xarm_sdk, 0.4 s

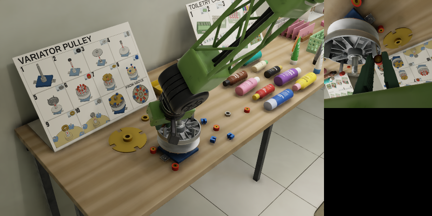R 941 61 912, 46 -28 -84, 52 85 0, 18. Base. Camera 485 640 1495, 50 -64 -58, -79 -62 0
arm.set_servo_cartesian([940.7, 60.6, 912.2, 179.8, 32.9, 148.6])
arm.set_gripper_position(151)
base.move(0.0, 0.0, 0.0)

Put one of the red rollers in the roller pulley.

arm.set_servo_cartesian([941.3, 59.9, 906.9, 179.9, 33.0, 148.6])
arm.set_gripper_position(79)
base.move(-0.1, 0.0, 0.0)
